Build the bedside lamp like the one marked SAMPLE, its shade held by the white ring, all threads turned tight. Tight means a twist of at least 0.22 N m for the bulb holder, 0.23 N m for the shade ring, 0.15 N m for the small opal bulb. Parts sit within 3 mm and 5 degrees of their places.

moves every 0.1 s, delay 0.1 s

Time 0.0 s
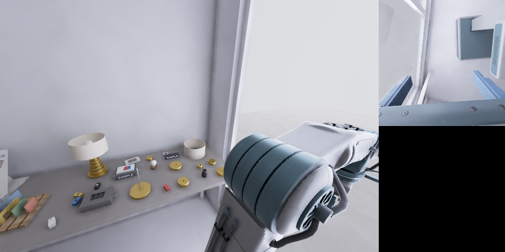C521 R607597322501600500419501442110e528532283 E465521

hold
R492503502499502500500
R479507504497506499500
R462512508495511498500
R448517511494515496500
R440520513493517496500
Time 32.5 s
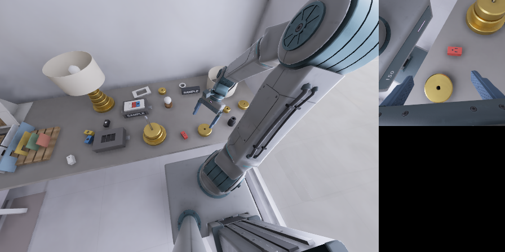C559 R518637340462585463430500572104e553524302 E488559

R508521500
R502513500
R501505501
hold
R500500500
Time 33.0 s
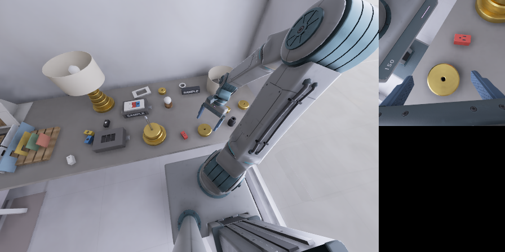C559 R523645341464586463428500570104e558527308 E488559

hold
hold
hold
R500500499
hold
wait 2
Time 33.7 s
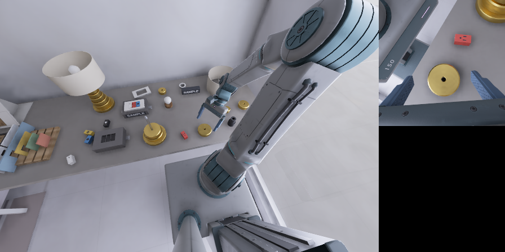C559 R523645340464586463428500570104e557527307 E488559

R499510500
R497521500
R497529499
R497530497e515517522
R497527497501500500500
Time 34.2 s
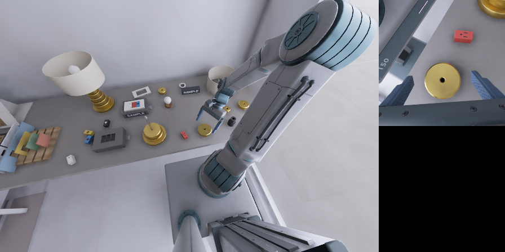C559 R522652340464585463428500570104e561531313 E488559

R499522499
R500515500
R500510500
R500505500
hold
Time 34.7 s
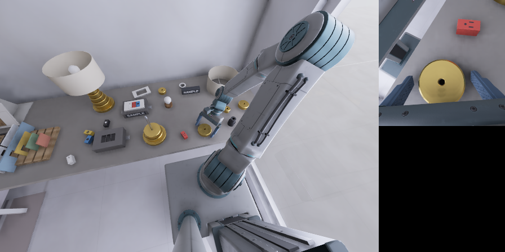C559 R521662340464586463428500570104e565537321 E488559

hold
R500500500500500500460
R500500500500500500460
R500500500500500500460
R500500500500499500490
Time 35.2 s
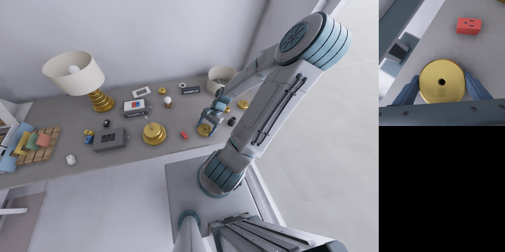C559 R521662340464586463428500570078e565537321 E488559

R500500500500499500490
R500500500500500500490
hold
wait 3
R500487500
R498474500
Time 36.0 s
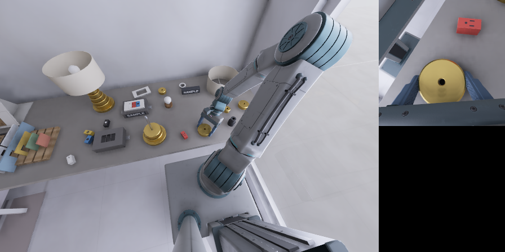C559 R521662340464586463428500570078e565537321 E488559

R490463499500501500500
R480459498500503500500
R465460497500505500500e471477470
R453463495500507500500e469480473
R447466495500507501500e467483475
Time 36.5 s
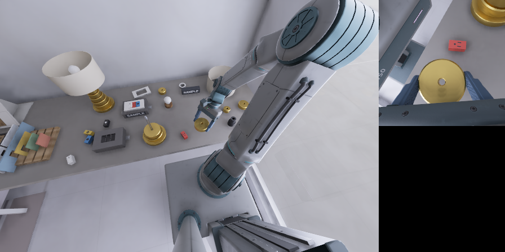C559 R513645339463586465431500572078e554526308 E488559

R445467495500507501500e465486474
R445466495500508501500
R445466495499508500500
R445465495499508500500
R446464496500508501500
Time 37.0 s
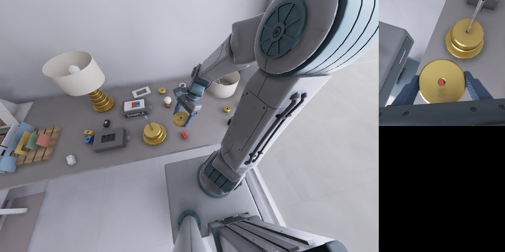C559 R483626335459586470442500581078e534518291 E488559

R447463496500508501500
R448464495500507501500
R452469496500506501500
R458476496500506501500
R469491498500505500500
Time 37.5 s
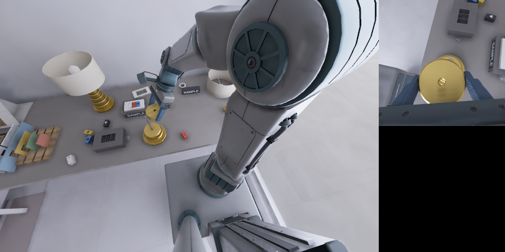C559 R457609332455586476452500588078e525517282 E488559

R479505499500503500500
R489515500
R495518500e513504525
R499513500e509503517
Re504501506
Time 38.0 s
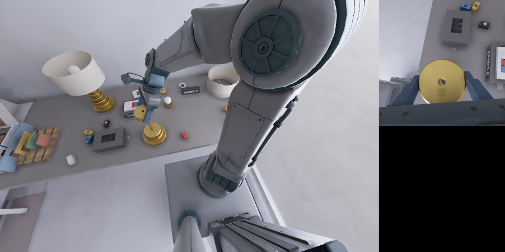C559 R449613332454586477456500590078e529518291 E488559

hold
hold
hold
R500500500
R500501500500500501500
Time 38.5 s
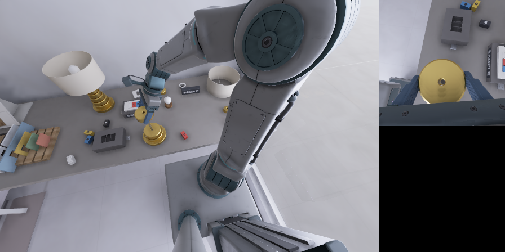C559 R449614332454586477456500590078e530519292 E488559

R501502501499500502500
R501503501498500503500
R501504501498501504500
R501506501
R502507501
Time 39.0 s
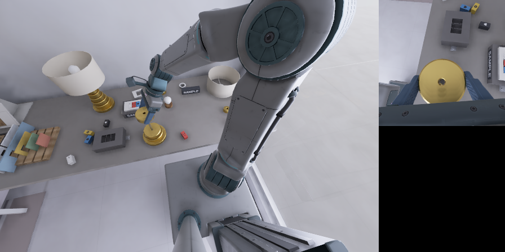C559 R449616332450583476457500590078e532519296 E488559

R502509500
R502510501500500500500
R501515500501500499500
R500521500502500496500
R500530500502500495500
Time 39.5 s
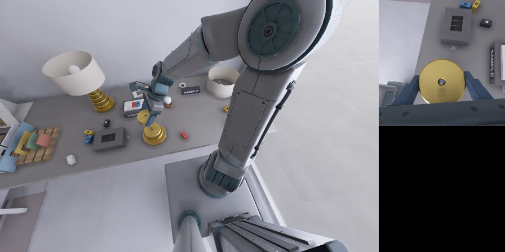C559 R449622332450583476457499590078e534521301 E488559

R500538500
R500541500
R501539500
R500531499
R500520500
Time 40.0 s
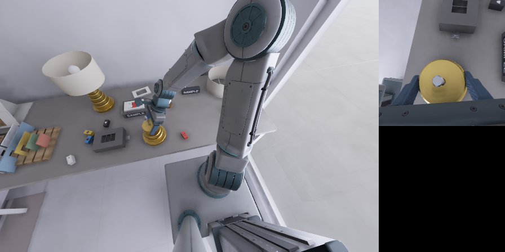C559 R449642332453585477457500590078e532529320 E488559

R501510500
hold
R501501500500499499526
R500501500
R499501500500500500500
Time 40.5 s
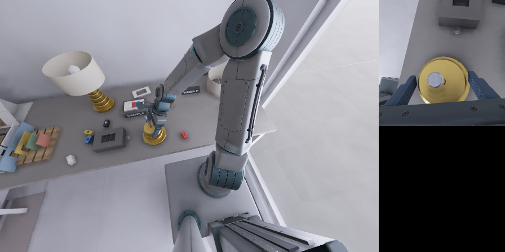C559 R449645332454586477456500590104e531530322 E488559

hold
hold
hold
R504487502e507494490
R509474504e512487477
